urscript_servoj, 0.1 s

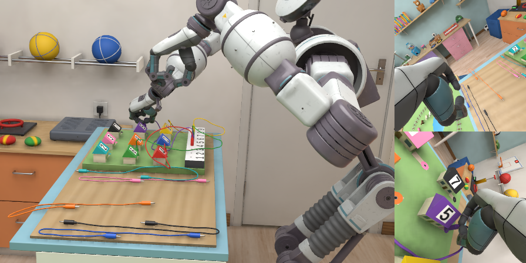R joints 129 48 -120 111 42 -85 71, 738 -325 82, -8 -54 -84, 99 -14 0, 0, tips 20 47 133, 28 64 135, 9 56 79. L joints 28 82 38 129 85 -92 34, 519 450 406, 0 0 -100, -100 1 0, 8, tips 24 -39 133, 26 -79 135, 9 -54 93. Torso joints 405. Base. Camera 319 1790 688, 9 -96 -28, -99 -10 5
servoj([2.2432, 0.8411, -2.0927, 1.9423, 0.7250, -1.4891, 1.2367]) # right
rq_move(255) # right
set_thumb([0.020, 0.047, 0.133]) # right
set_index([0.028, 0.064, 0.135]) # right
set_middle([0.009, 0.056, 0.079]) # right
servoj([0.4831, 1.4338, 0.6617, 2.2504, 1.4756, -1.6135, 0.5888]) # left
rq_move(239) # left
set_thumb([0.024, -0.039, 0.133]) # left
set_index([0.026, -0.079, 0.135]) # left
set_middle([0.009, -0.054, 0.093]) # left
set_torso([0.405])
set_base([0.000, 0.000, 0.0000])

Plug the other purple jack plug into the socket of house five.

servoj([2.2330, 0.8407, -2.0954, 1.9403, 0.7168, -1.4847, 1.2430]) # right
set_thumb([0.026, 0.062, 0.125]) # right
set_index([0.031, 0.051, 0.127]) # right
servoj([0.4827, 1.4378, 0.6593, 2.2497, 1.4764, -1.6101, 0.5907]) # left
set_thumb([0.024, -0.038, 0.133]) # left
set_middle([0.008, -0.055, 0.092]) # left
set_base([0.000, 0.000, 0.0003])
